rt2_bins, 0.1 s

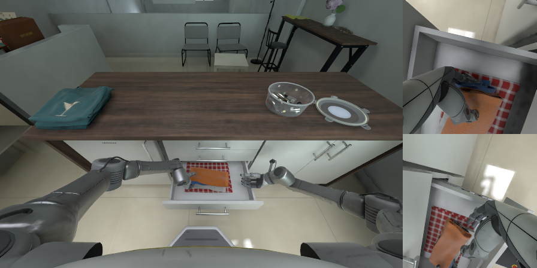R 483 -264 561, 28 91 -31, -9 -30 -95, 52, tips 13 17 134, 25 85 135, 6 85 135, -11 85 131. L 523 57 480, 64 -52 -57, 44 -35 83, 45, tips 14 -20 134, 24 -82 135, 6 -82 136, -11 -82 131. Base. Head 0 49. Camera 133 -1 1379, 66 0 -75, 0 -100 0

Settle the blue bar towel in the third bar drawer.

0 128 128 128 128 128 128 127 128 128 128 128 128 128 128 128 128 128 128 128 128 131 128 129 130 132 143 128 128 128 128 128 128 128 128 128 128 128 128 128 128 128 128 128
